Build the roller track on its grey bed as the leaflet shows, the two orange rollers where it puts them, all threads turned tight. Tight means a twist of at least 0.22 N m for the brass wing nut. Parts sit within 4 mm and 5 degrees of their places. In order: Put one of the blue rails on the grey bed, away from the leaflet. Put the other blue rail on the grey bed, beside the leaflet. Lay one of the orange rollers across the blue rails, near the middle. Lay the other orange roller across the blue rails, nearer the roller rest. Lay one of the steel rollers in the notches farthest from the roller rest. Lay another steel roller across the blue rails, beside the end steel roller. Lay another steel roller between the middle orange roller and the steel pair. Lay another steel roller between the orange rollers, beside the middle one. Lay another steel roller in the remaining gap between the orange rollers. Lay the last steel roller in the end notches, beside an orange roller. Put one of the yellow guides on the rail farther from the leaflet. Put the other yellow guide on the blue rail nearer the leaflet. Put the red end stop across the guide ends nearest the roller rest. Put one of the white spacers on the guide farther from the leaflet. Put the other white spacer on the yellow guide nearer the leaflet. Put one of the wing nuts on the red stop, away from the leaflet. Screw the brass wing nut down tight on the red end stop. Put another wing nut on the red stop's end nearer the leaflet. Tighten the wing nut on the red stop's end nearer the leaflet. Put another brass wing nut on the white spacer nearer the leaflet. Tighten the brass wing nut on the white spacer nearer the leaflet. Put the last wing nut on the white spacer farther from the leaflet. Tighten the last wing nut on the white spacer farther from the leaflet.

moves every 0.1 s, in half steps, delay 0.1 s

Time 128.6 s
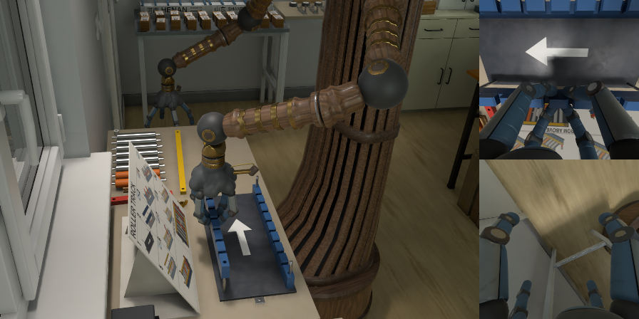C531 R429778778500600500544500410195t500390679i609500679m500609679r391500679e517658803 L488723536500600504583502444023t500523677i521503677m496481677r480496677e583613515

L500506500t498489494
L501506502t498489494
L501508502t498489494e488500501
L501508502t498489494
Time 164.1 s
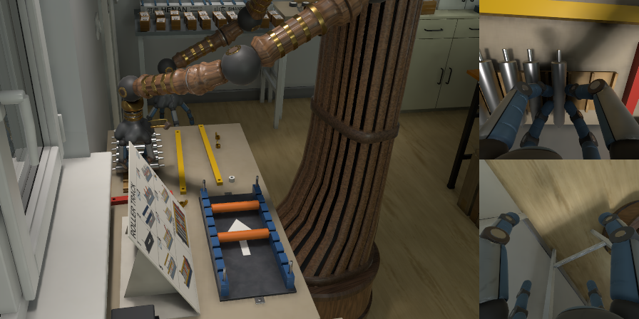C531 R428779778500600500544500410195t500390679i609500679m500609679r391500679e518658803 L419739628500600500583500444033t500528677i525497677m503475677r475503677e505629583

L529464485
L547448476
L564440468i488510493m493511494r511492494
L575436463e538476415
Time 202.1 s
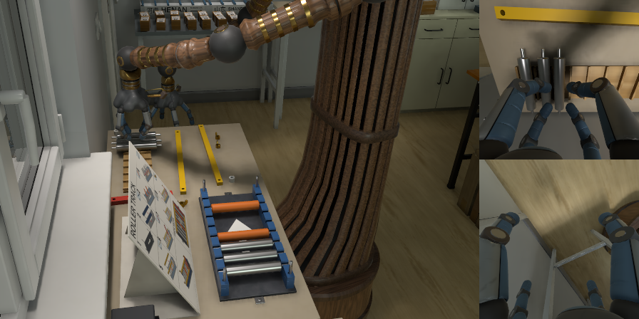C531 R429778778500600500544500410195t500390679i609500679m500609679r391500679e518658803 L412729664500600500582500443046t500533679i533500678m500467678r467500678e496624611

L504534495t500496499i493500498m500506498r506500498
L505530496t500502502i503500502m500498502r498500502
L504522499t500499500i498500500m500502500r502500500
L504518499t500502501i504500502m500497502r497500502
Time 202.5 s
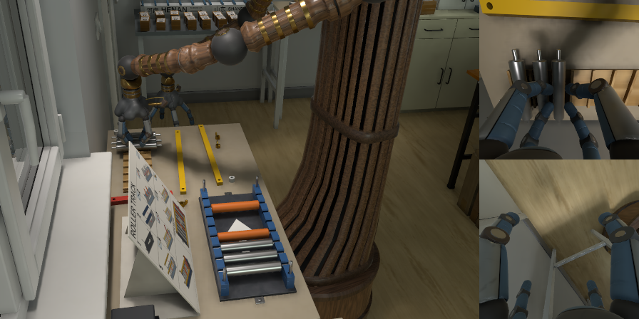C531 R428779778500600500544500410195t500390679i609500679m500609679r391500679e518658803 L412736664500600500582500443041t500531679i529500678m500470678r470500678e497627615

L504516499m500497501
L504512499i505500502m500495502
Li502500500m500498500
Lt500501500m500498501r499500500
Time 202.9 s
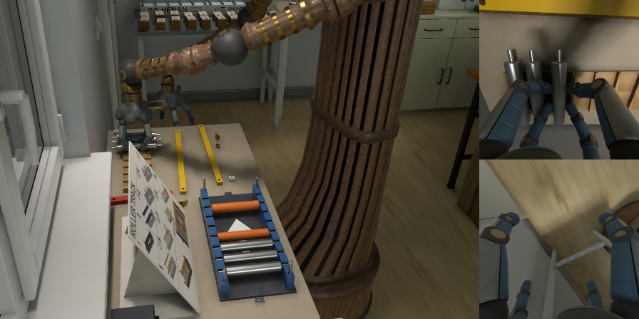C531 R429779778500600500544500410195t500390679i609500679m500609679r391500679e518658803 L412739664500600500582500443043t500532679i531500679m500469678r469500679e498629618

hold
Lt500498501i498500501m500501501r503500500
L504500499t500496500i496500500m500499500r505500500
L504502499t500495500
L504504499t500497500i500501500r501500500
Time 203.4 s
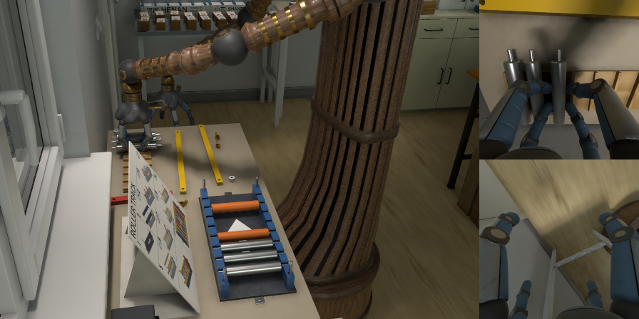C531 R429778778500600500544500410195t500390679i609500679m500609679r391500679e518658803 L412739664500600500582500443042t500530679i531500679m500468679r470500679e498629618

Lt500496498i493501497m500508498r507499497
Lt500492495i486501493m500515494r513499493
Lt500488494i481501491m500519492r518499491
hold
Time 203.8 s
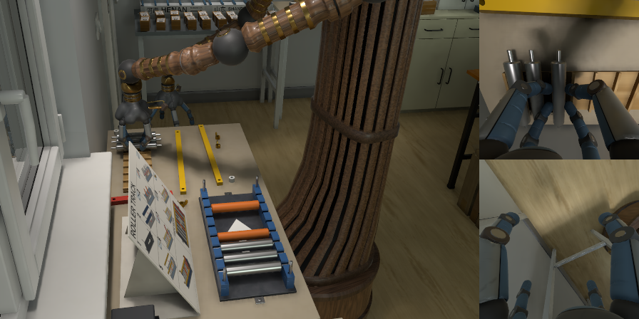C531 R429779778500600500544500410195t500390679i609500679m500609679r391500679e518658803 L412739664500600500582500443036t500528678i528498677m502472677r474501678e498629619

L504500499i486504494m496513494r514497494
L504498499r512495494
Li487506494m494511494
L503496498e496492508
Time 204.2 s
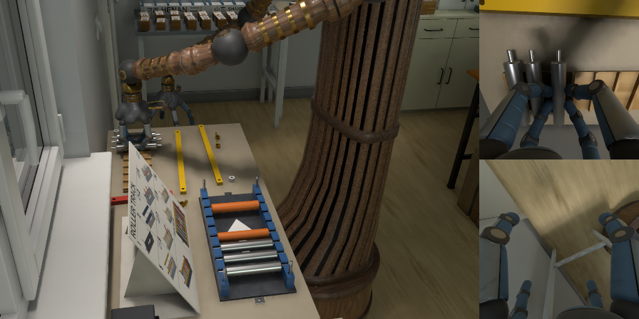C531 R429779778500600500544500410195t500390679i609500679m500609679r391500679e518658803 L412739664500600500582500443033t500527678i526497677m503474677r476503677e498629618

L503494498i487508494m494511495r512494494
L504492499
L506490498
L511484489t500490495i487509494m493512495r512493494
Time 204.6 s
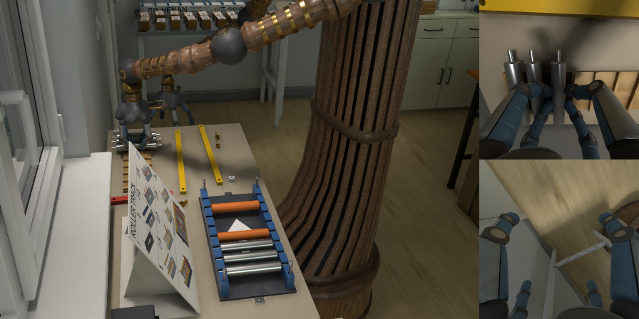C531 R428779778500600500544500410195t500390679i609500679m500609679r391500679e518659803 L412739664500600500582500443033t500527678i526497677m503474677r476503677e498628617

L522478476
L537472454i487510494m492512494r512492494
L554470436
L563470424i487512493e528498382
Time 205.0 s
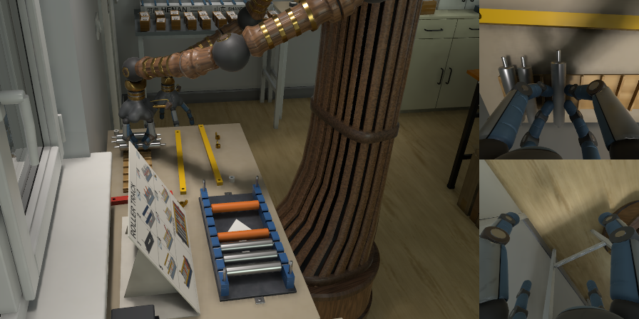C531 R428779778500600500544500410195t500390679i609500679m500609679r391500679e518659803 L418734657499600500582500443033t500527678i526497677m503474677r476503677e499628604

L566472419e533496389
L568472418e539496397
L567474420i487512493m491511494r512490494e544496403
L567472420e548492408
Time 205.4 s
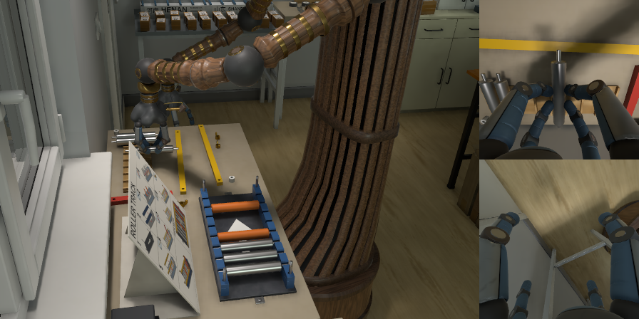C531 R429778778500600500544500410195t500390679i609500679m500609679r391500679e518659803 L434728638499600500582501443033t500527678i526497677m503474677r476502677e510627572

L568472418e553494414
L565472417m490511494e556494419
L566472419e556488422
L566470419e558482425
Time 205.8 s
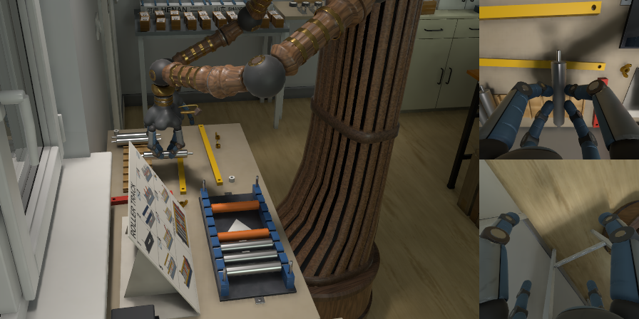C531 R429779778500600500544500410195t500390679i609500679m500609679r391500679e518659803 L448722621499600500582501443033t500527678i526497677m503474677r476502677e523626552

L565468417t501489494m489511494r512489493e561480428
L563466418e564480433
L563468418e567478436
L564472416e570478441
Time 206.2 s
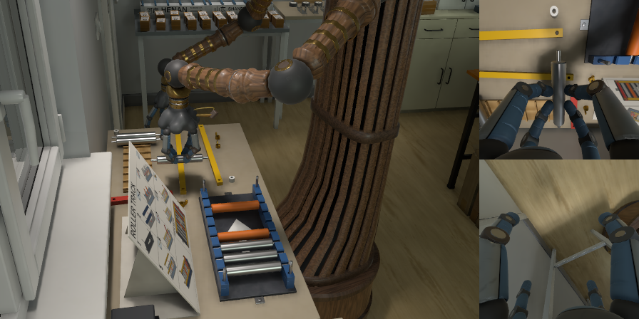C531 R429778778500600500544500410195t500390679i609500679m500609679r391500679e518659803 L460716605499600500582501443033t500526678i526497677m502474677r476502677e535622540

L567482416e574478443
L567490416
L568500415
L568508415
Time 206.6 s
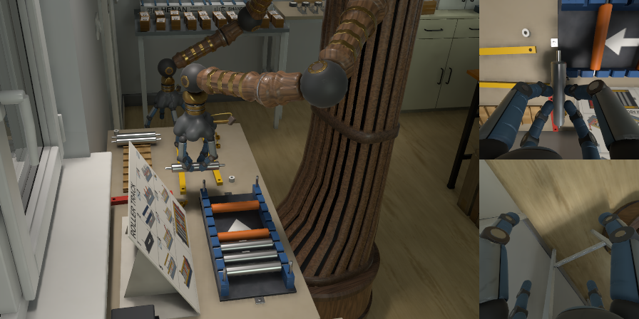C531 R429779778500600500544500410195t500390679i609500679m500609679r391500679e517659803 L474713587499600500582501443033t500526678i526497677m502474677r476502677e552618526

L567514416e580488466
L566518419e575482470
L566522419
L565526420
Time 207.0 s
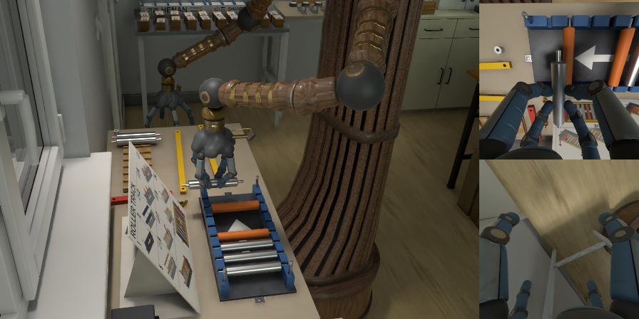C531 R429778778500600500544500410195t500390679i609500679m500609679r391500679e517658803 L490717567500600500582501443033t500526678i525497677m502474677r476502677e576615517

L564526423
L558524430
L549522442e547490492
L539518455
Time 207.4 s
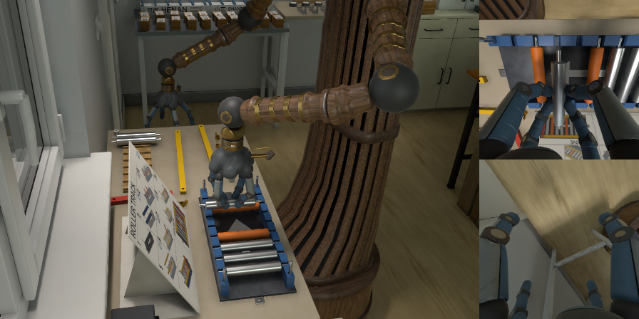C531 R429778778500600500544500410195t500390679i609500679m500609679r391500679e517659803 L501722554500600501582501443033t500526678i525497677m502474677r476502677e589615515

L529514465
L523516475
L518516481
L511512489
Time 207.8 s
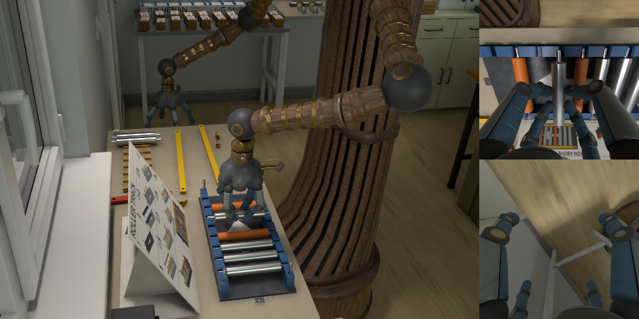C531 R429778778500600500544500410195t500390679i609500679m500609679r391500679e517659803 L507727546500600500582500443033t500526678i525497677m502474677r476502677e596614514

L505506496t501490495m488512494r512489494
Lt501490495
hold
hold
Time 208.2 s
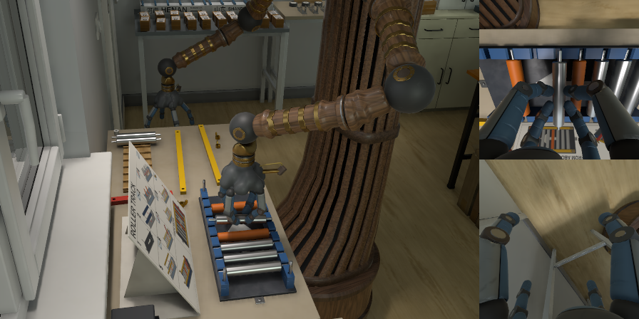C531 R429778778500600500544500410195t500390679i609500679m500609679r391500679e517659803 L507728545500600500582500443031t500525677i525498677m502474677r475502678e597614515

hold
Lt501492496m489513493r514489493
L501498502
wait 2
Lt501492496
Lt501492496
L501500502t501492496r514489492
L503508500500498497500t501492496
L504518502501496494500t501492496
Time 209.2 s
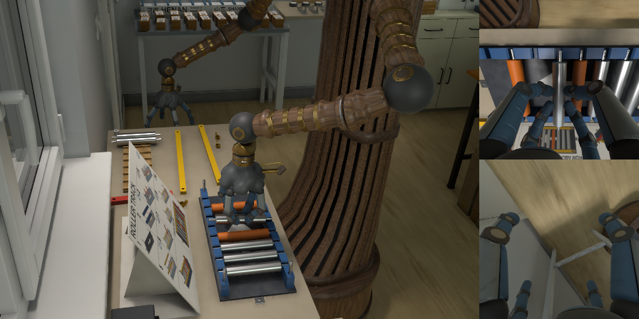C531 R429778778500600500544500410195t500390679i609500679m500609679r391500679e517659803 L507728546500600500582500443031t500525677i525498677m502474677r475502678e597614515

L504520502t501492496
L503518500t501492496
L503518500500500500500t501492497
L501516502t501492497
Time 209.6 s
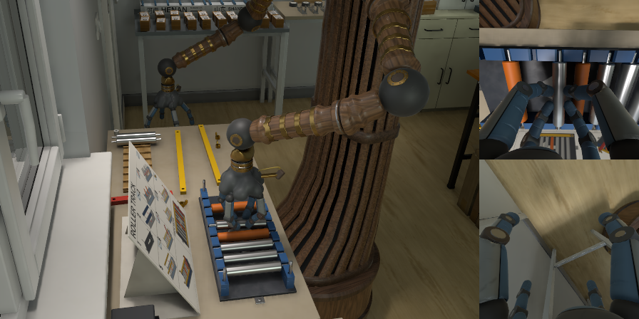C531 R429778778500600500544500410195t500390679i609500679m500609679r391500679e517659803 L508733546503600501583498444031t500525677i525498677m502474677r475502678e595617516

L501510502i486502493m498514493r514499493
hold
hold
L503506500500500500500t500494496i489503494m497511494r510497494
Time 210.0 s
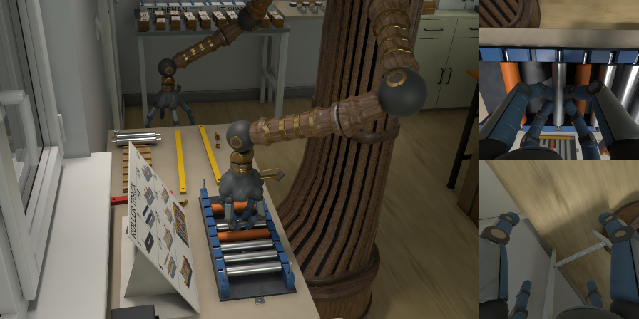C531 R429778778500600500544500410195t500390679i609500679m500609679r391500679e517659803 L508734546503600501583498444030t500524677i524496677m504475677r477504677e595618516

L503504500t500501499i498504498m496502498r501496498
L501502502t500508502i507504502m496493502r491496502
L500498503t500510503i510504503m496490503r488496504
L493484513t500510503i511505503m495489503r488496504
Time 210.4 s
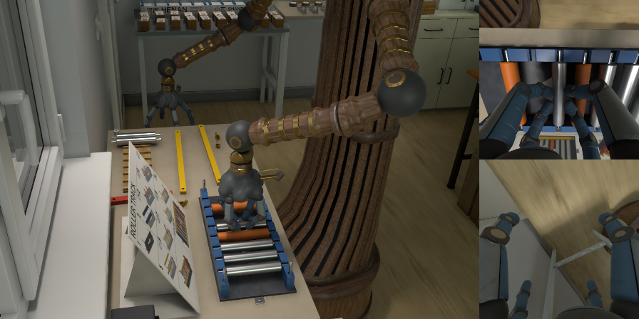C531 R429778778500600500544500410195t500390679i609500679m500609679r391500679e517659803 L508734546504600501583497444036t500528677i527497677m503473677r474502676e594618516

L480470526i507502501m498494501r491497502
L461462545500498500500t500501500i502501500m499498500r496499500e454490500
L447460566r500498499e434496506
L435460576m500501500r502499499e423502511
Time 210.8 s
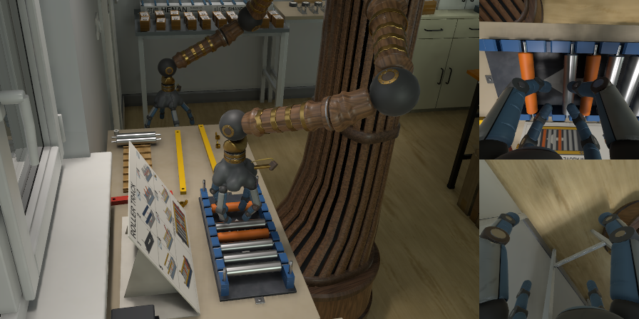C531 R429778778500600500544500410195t500390679i609500679m500609679r391500679e517659803 L501728553503600501584498445051t500535679i535500679m500465679r463500679e590617516

L433462577498498501500r502500500e419506517
L433464580500498503500e417506521
L433466580e415506525
L434470578e412506530
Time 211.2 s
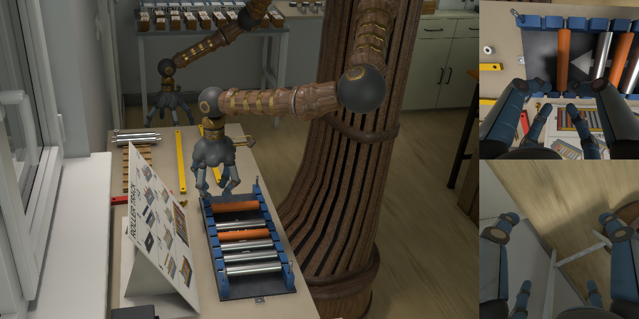C531 R428778778500600500544500410195t500390679i609500679m500609679r391500679e517658803 L484719572502600500584498446049t500535679i534500679m500466679r465500679e568618520

L433472580e411508536
L433474580501498502500e412506540
L433478580e413506544
L431482581500498503500e413506551
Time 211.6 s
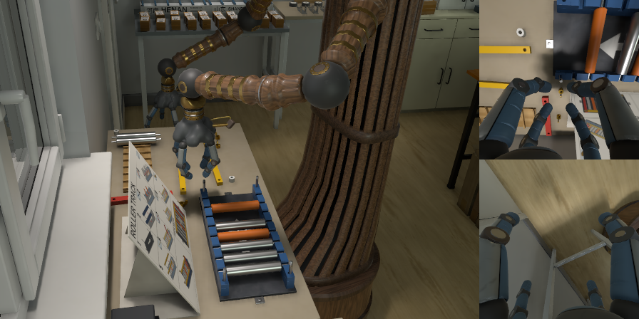C531 R428779778500600500544500410195t500390679i609500679m500609679r391500679e517659803 L469714590503600501585498447049t500535679i534500679m500466679r466500679e549619529

L432482582e414504556
L434484581e415502560
L432486582e419502565
L432486582e422502570
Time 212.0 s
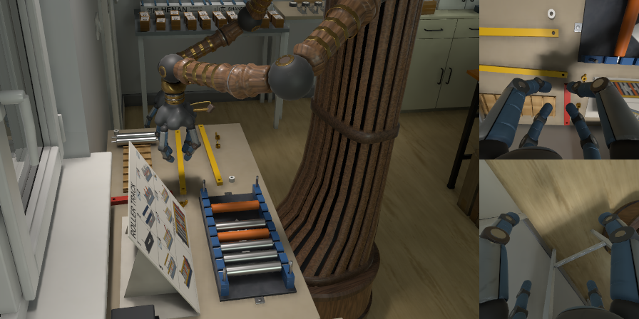C531 R429779778500600500544500410195t500390679i609500679m500609679r391500679e517659803 L455711605502600500585498447049t500535679i534500679m500466679r466500679e535619538

L433486580500498503500e425498573
L433486580e427494576
L431484581e431492581
L432484582500498503500e435492586
